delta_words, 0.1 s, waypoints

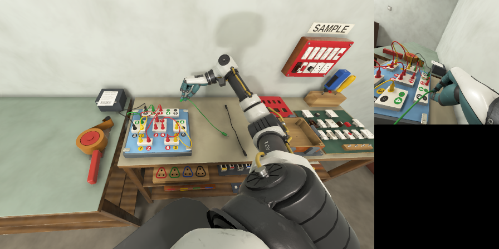R 5 446 543, -44 87 -20, -90 -42 14, 0, tips 14 37 126, 16 52 126, 7 44 66, -10 42 59, -22 40 53. Base. Head -38 46. Camera 578, 4 77 64, 100 -5 0

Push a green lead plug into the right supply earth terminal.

R left 25 up 10 near 3 tipnear 10 cw 3 tipright 8 open 1t501512497i501491497m500500500r500500500l500500500 B500500500 E501500
